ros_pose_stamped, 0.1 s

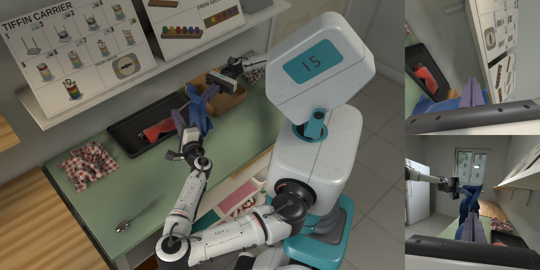R 498 -165 1004, 18 98 -4, 98 -18 0, 2. L 523 -8 1066, 73 -69 0, -11 -11 99, 2. Base. Camera 51 764 1942, 29 -61 -74, -90 -43 0
right_pose: {position: {x: 0.4983, y: -0.1654, z: 1.0035}, orientation: {x: -0.556, y: -0.460, z: -0.532, w: 0.444}}
right_gripper: {position: 0.0023}
left_pose: {position: {x: 0.5225, y: -0.0080, z: 1.0658}, orientation: {x: 0.668, y: 0.227, z: 0.330, w: 0.627}}
left_gripper: {position: 0.0017}
base: {forward: 0.0000, left: 0.0000, turn_left: 0.000}

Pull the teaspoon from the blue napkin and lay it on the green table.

right_pose: {position: {x: 0.5024, y: -0.1511, z: 1.0034}, orientation: {x: -0.556, y: -0.453, z: -0.540, w: 0.442}}
right_gripper: {position: 0.0000}
left_pose: {position: {x: 0.5225, y: -0.0080, z: 1.0608}, orientation: {x: 0.653, y: 0.267, z: 0.292, w: 0.646}}
left_gripper: {position: 0.0000}
